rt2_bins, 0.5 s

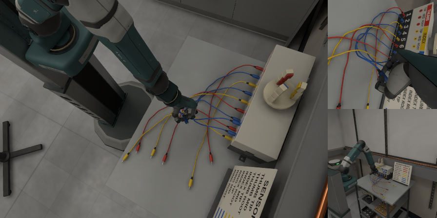R 544 -113 126, 11 -58 -81, 72 61 -33, 0, tips 18 36 105, 18 58 107, 7 45 62. Base. Camera 642 -305 945, -22 25 -94, 94 33 -13

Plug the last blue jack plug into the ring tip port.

0 147 167 142 112 156 191 255 127 121 133 127 134 132 128 128 128 128 128 128
